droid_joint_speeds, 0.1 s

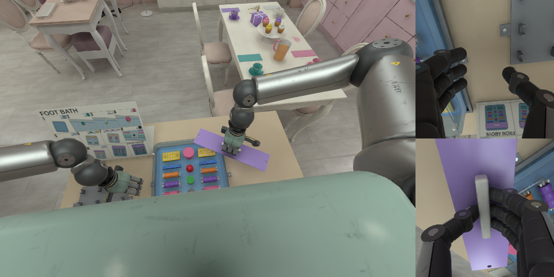R joints 87 36 -110 122 -72 -14 25, 388 -148 157, 0 0 -100, -86 51 0, 8, tips 0 -14 144, 23 12 146, 0 12 146, -23 12 146. L joints 83 71 -123 136 -62 -29 47, 272 305 121, 0 0 -100, 20 98 -1, 47, tips 0 33 145, 23 -31 146, 0 -32 147, -23 -31 146. Torso joints 852. Base. Camera 118 -6 780, 46 -6 -88, -12 -99 0

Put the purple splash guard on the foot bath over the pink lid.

[-0.02, -0.76, -0.13, -0.50, 0.19, 0.11, -0.48, 1.00, 0.000, 0.000, 0.000, 0.000, 0.000, 0.000, 0.000, 0.000, 0.000, 0.000, 0.000, 0.000, -0.18, -0.08, -0.07, -0.19, 0.23, -0.11, -0.17, 0.63, 0.000, 0.000, 0.000, 0.000, 0.000, 0.000, 0.000, 0.000, 0.000, 0.000, 0.000, 0.000, 0.070, 0.000, 0.000, 0.00]
